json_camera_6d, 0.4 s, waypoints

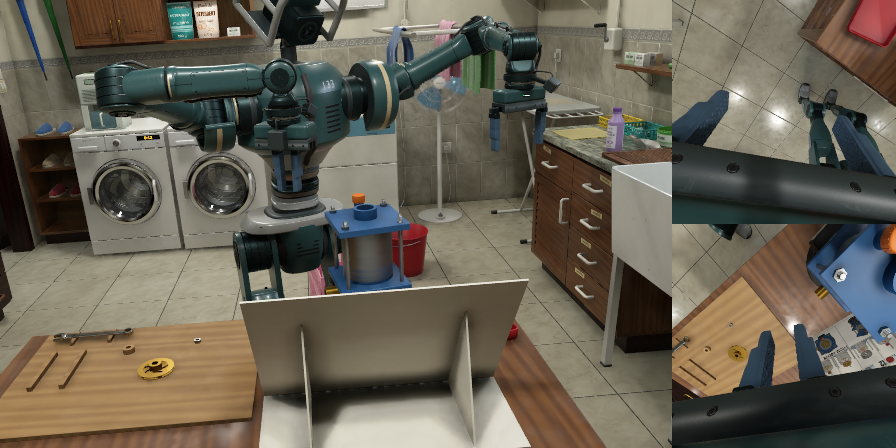R -91 -77 1180, 6 95 32, 94 6 -34, 22. L 413 -187 1367, 6 94 33, -92 18 -35, 110. Base. Camera 1463, -6 -94 -33
{"right": {"position": [-0.091, -0.077, 1.180], "rotation": [0.343, -0.321, 0.883, 0.938, 0.060, -0.342], "gripper": 0.022}, "left": {"position": [0.413, -0.187, 1.367], "rotation": [0.388, 0.278, -0.879, -0.920, 0.181, -0.349], "gripper": 0.110}, "base": [0.000, 0.000, 0.000]}

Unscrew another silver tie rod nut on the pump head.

{"right": {"position": [-0.012, -0.075, 1.185], "rotation": [0.683, -0.277, 0.676, 0.728, 0.180, -0.661], "gripper": 0.022}, "left": {"position": [0.413, -0.187, 1.367], "rotation": [0.388, 0.278, -0.879, -0.920, 0.180, -0.349], "gripper": 0.110}, "base": [0.000, 0.000, 0.000]}
